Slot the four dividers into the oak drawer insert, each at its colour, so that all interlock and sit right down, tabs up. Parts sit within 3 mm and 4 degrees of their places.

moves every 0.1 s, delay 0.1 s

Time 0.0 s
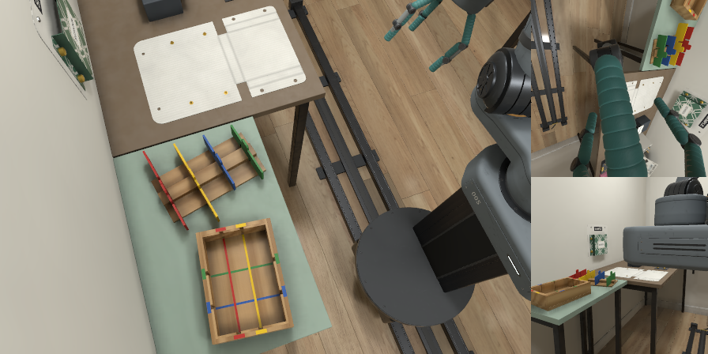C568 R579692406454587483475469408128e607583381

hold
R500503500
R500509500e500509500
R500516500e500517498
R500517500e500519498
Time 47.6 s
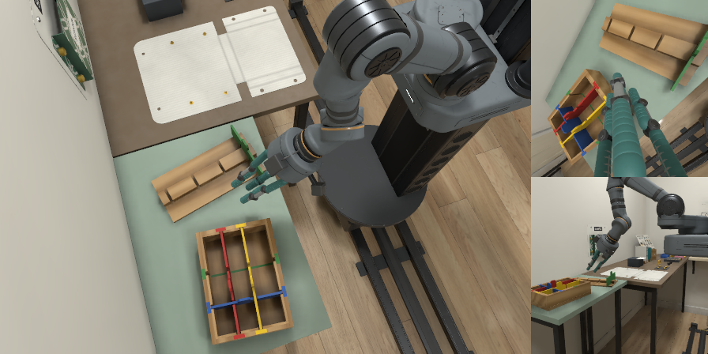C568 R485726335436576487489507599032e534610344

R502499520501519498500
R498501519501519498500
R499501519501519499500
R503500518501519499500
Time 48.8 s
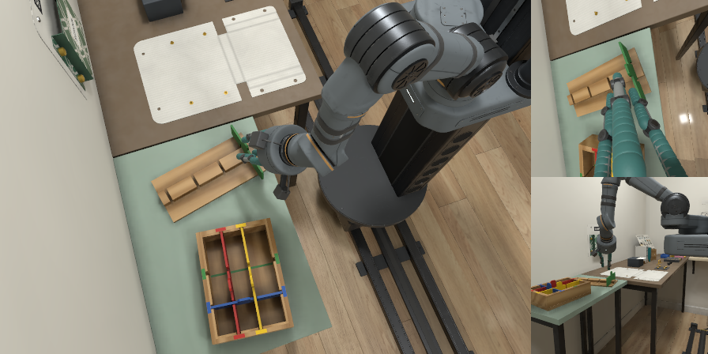C568 R487725360453579540568503573032e537611338

R501507509500517499500
R502507504500512499500
R501505502500507499500
R501502501500503500500
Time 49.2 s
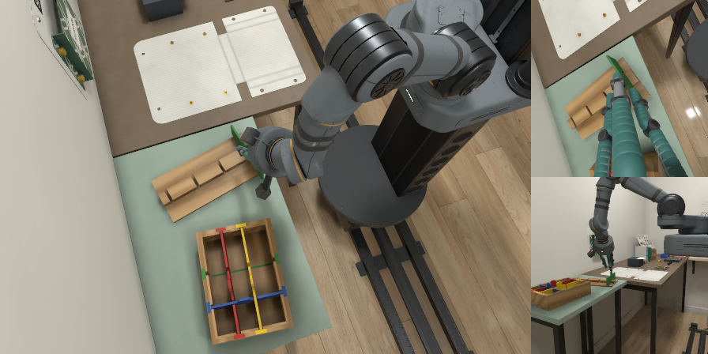C568 R488728364466579551583501555032e531614337

hold
hold
hold
R499507504501500500500
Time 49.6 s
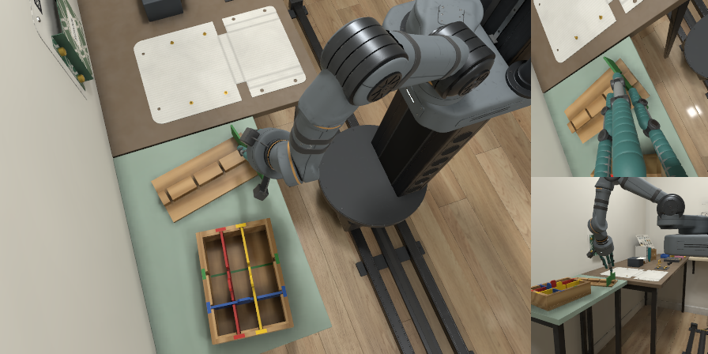C568 R488728364467579552585501553032e530615336

R497514508
R495519511501500499500
R494521511
R495516509500500500500
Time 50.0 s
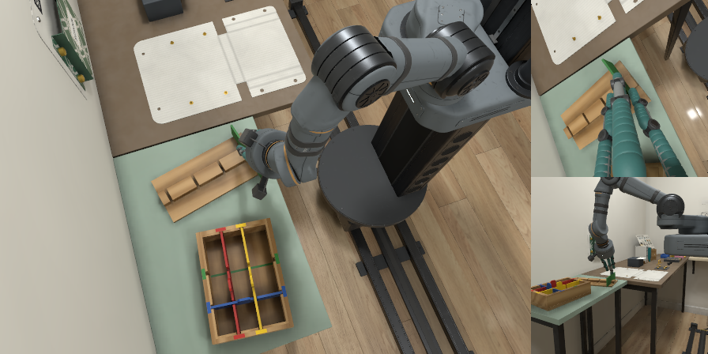C568 R487734367468579553585499553032e527619337

R497509505
R499504502
hold
hold
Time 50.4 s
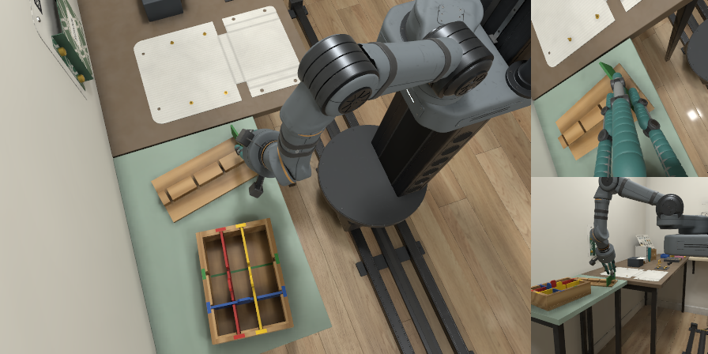C568 R486739370468579553585499553032e523624337

R500500499500500500468
hold
hold
hold
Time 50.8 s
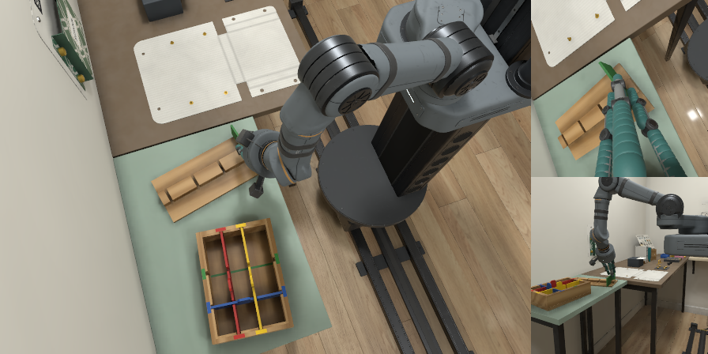C568 R486739370468579553585499553023e523624337

hold
hold
hold
hold
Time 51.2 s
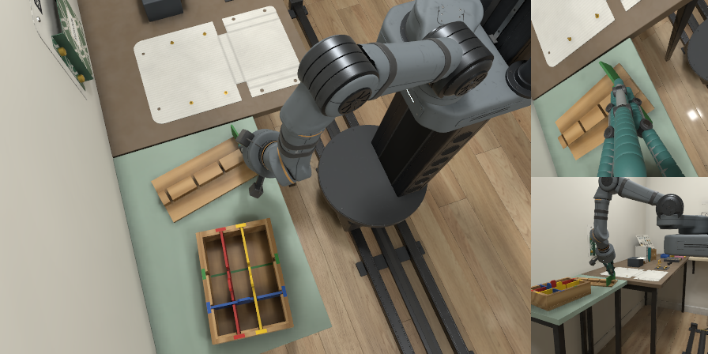C568 R486739370468579553585499553011e523624337

hold
hold
R500499500
R500494500
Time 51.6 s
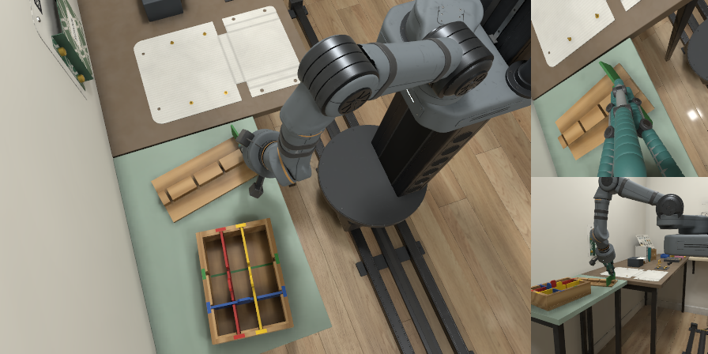C568 R486739370468579553585499553010e523624337

R500487500
R500475499500498500500
R499465496500495500500
R499461488500490500500
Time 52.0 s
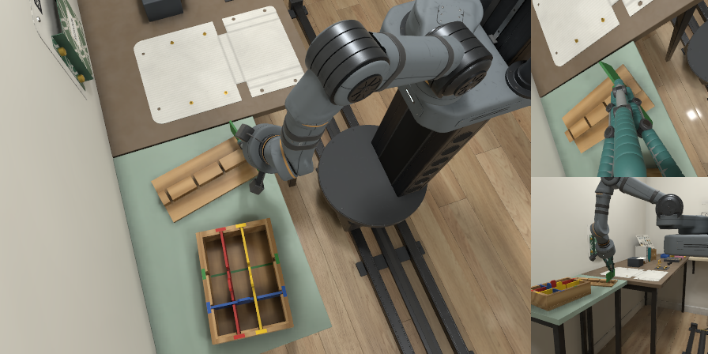C568 R485730369466579551584500555010e526618339

R499462478501486500500
R498472466501483500500
R498483457501481500500
R497492451500481500500
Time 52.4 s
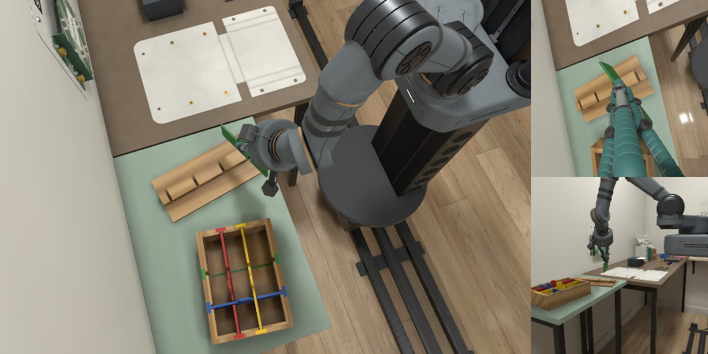C568 R485716358456579543569499572010e537605340

R497498449500481500500
R498500449500481500500
R498500449499480500500
R498500449499480500500
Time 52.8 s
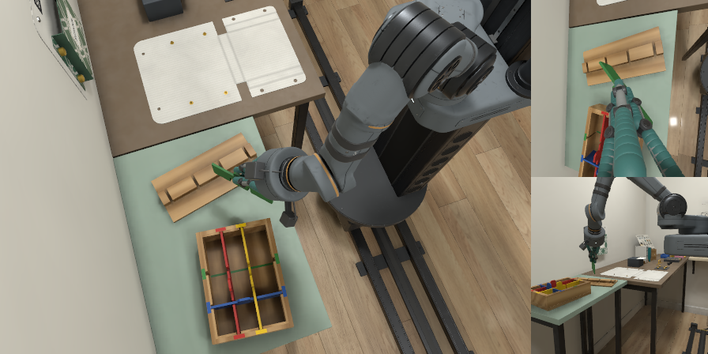C568 R484715336446579529546499589010e544605333

R497500448499481500500
R498500448499481500500
R498500449499481500500e509506490
R498500452499481500500
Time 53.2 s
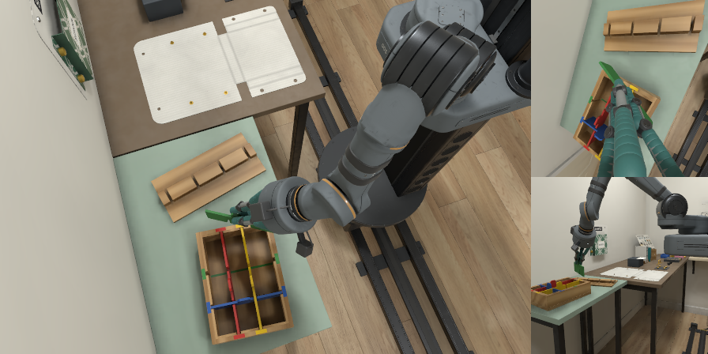C568 R483715314440579512519499598010e547606327

R499501457500481501500
R498507466500481501500
R497512475499482500500
R499513487499486499500
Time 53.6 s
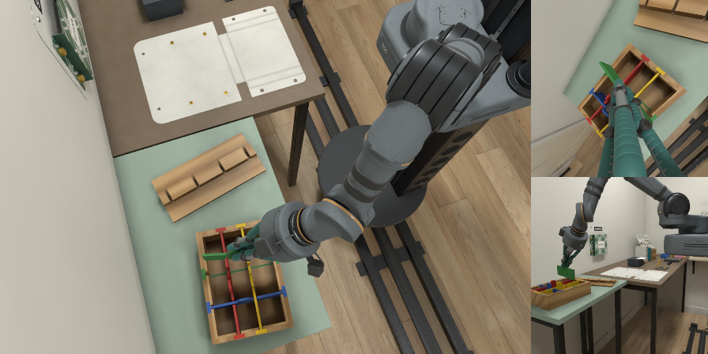C568 R482718296438578496491498600010e549609324

R500510496499491499500
R500506500499496500500
hold
hold
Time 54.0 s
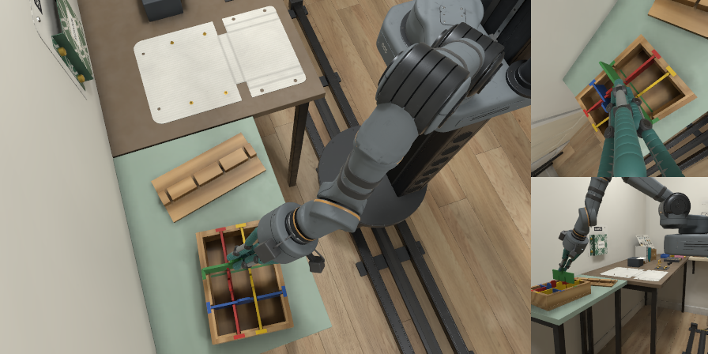C568 R482721294440579487479500598010e547612324

hold
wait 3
R500500501
hold
hold
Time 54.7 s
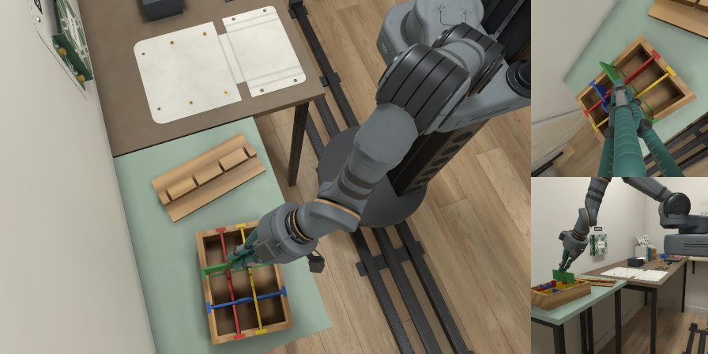C568 R482721294439579488479500598010e547612324

hold
R499501500
R498503499501499500500
R498505499
R499506500
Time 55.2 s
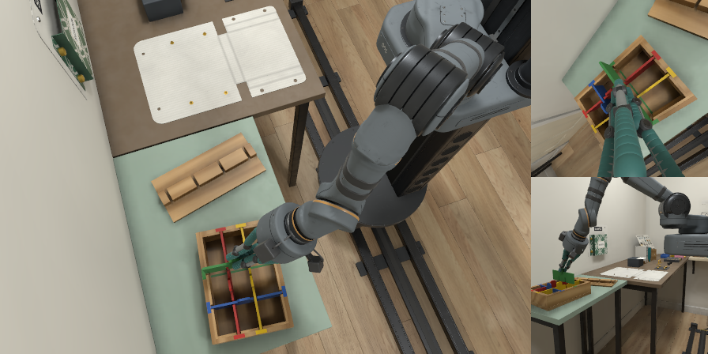C568 R482722294440579488479499598010e546612324

R500506500500500499500
R501505500
R500505500
R500506500
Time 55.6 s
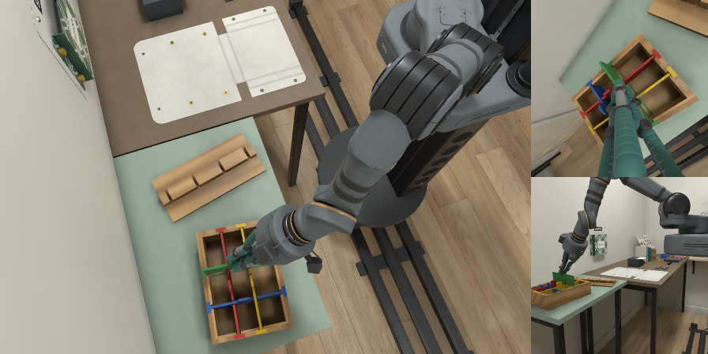C568 R481725294440579488479499598010e545614323

R500506500
R500505500
R500505500
R500505500
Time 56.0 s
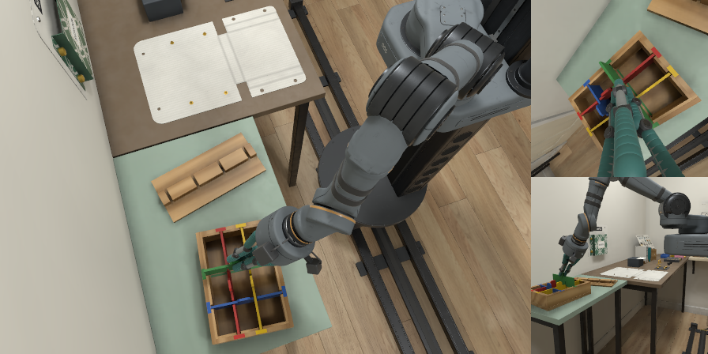C568 R481727294440579488479499598010e544616322

R500506500
R500506501
R500506500
R500505500
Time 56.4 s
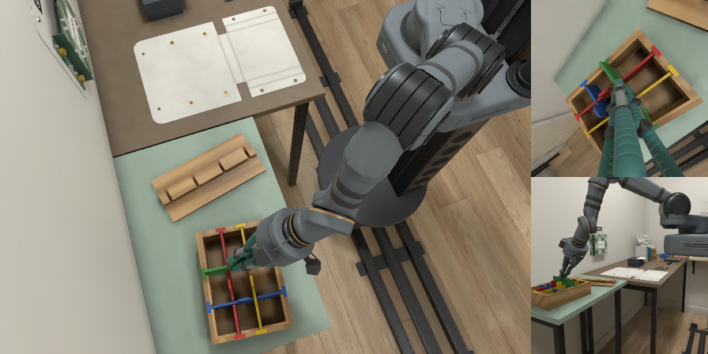C568 R481730294440579488479499598010e544618321

R500505500
R500506500
R500506500
R500505500
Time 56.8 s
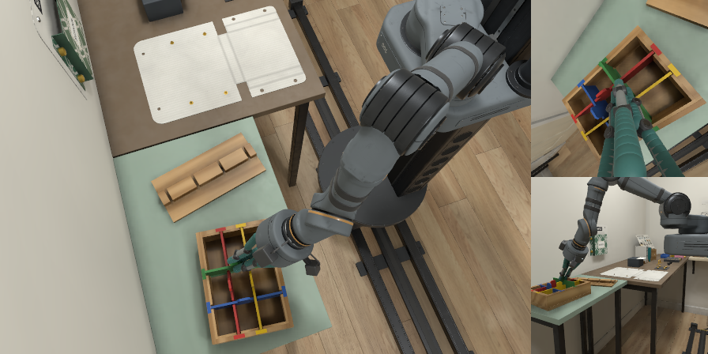C568 R481732294440579488479499598010e543620321

R500505500
R500506500
R500506500
R500505500
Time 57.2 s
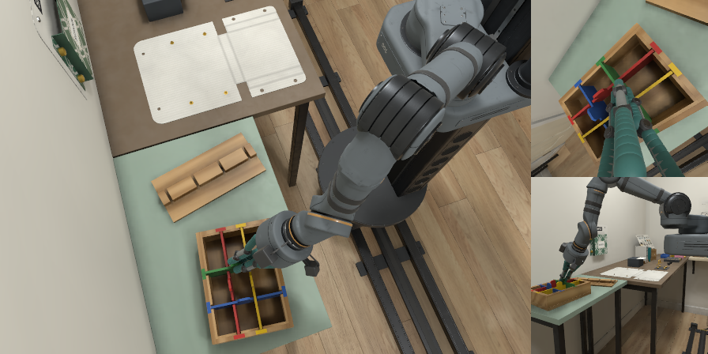C568 R481735294440579488479499598010e542622320

R501505500
R501506500
R500504500
hold
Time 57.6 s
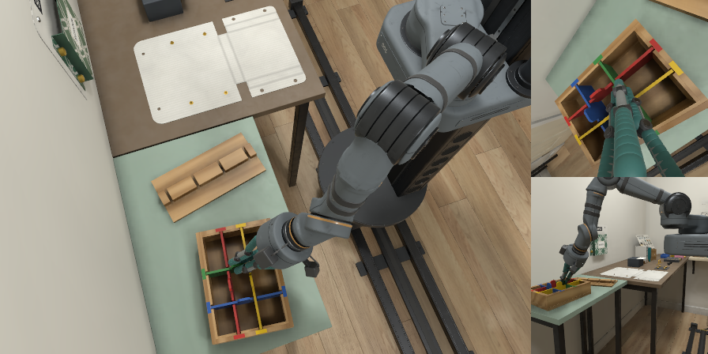C568 R481737294440579488479499598010e542624319

hold
hold
R500501500501500500510
R500501500501500500507
hold
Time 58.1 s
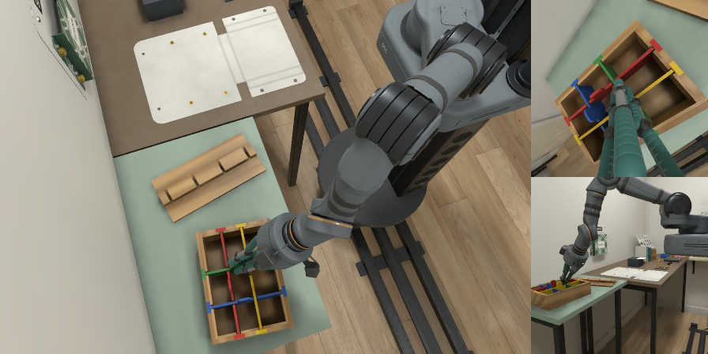C568 R482737294440579488478498598013e542624319

hold
hold
R501496500
R502491500
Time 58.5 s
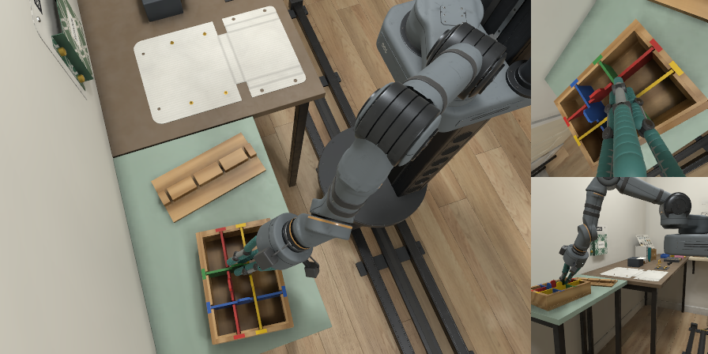C568 R481737294440579488478498598017e542624319

R505481501
R508470502500500500533
R510460502
R511455502500500500540
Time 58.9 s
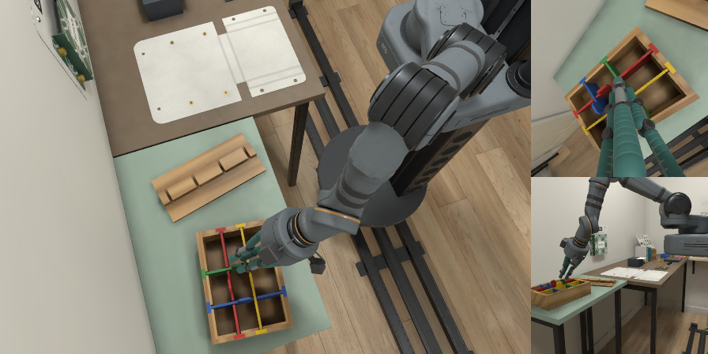C568 R484727294440579488478499598021e545617321

R511456503500500500536
R510461503
R507471502
R504482501
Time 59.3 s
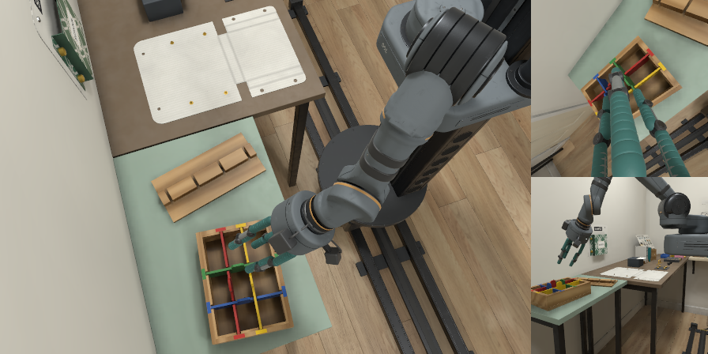C568 R489708296440579487478499598054e554602329

R502492500
R500497500
hold
hold
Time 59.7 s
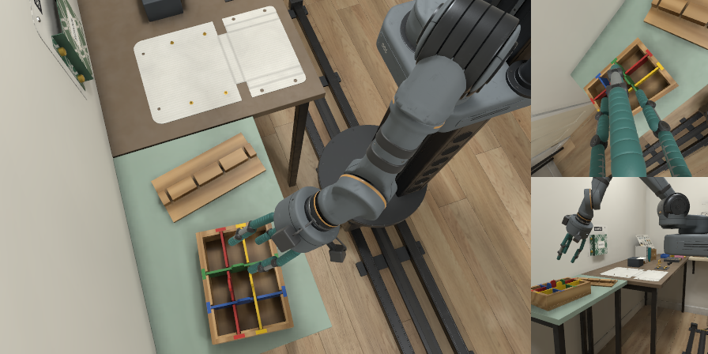C568 R489705296440579488478498598060e556599331

hold
hold
hold
hold
